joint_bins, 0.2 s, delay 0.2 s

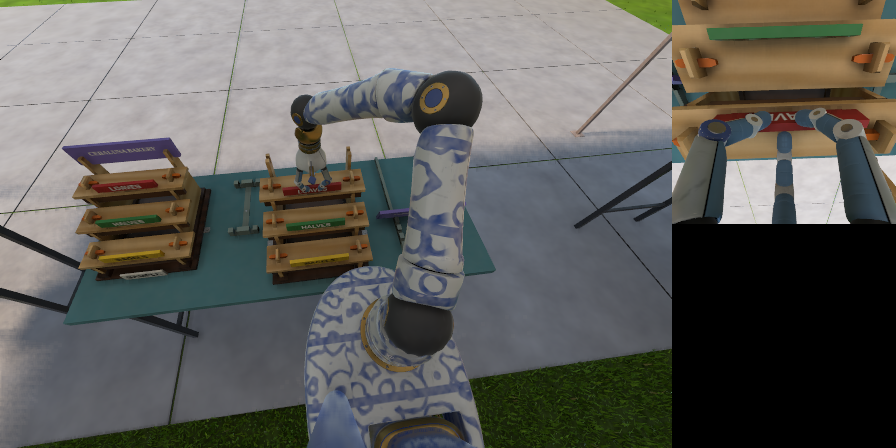R joints 20 49 55 96 -43 61 -9, 477 153 237, 0 2 -100, 52 85 2, 26, tips 0 -25 147, 22 10 147, -12 8 148. Torso joints 593. Base. Head -7 60. Camera -61 143 847, 53 -6 -85, -12 -99 0

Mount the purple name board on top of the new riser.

154 121 135 138 130 129 112 95 128 125 128 130 129 128 122 131 127 128 128 128 128 128 128
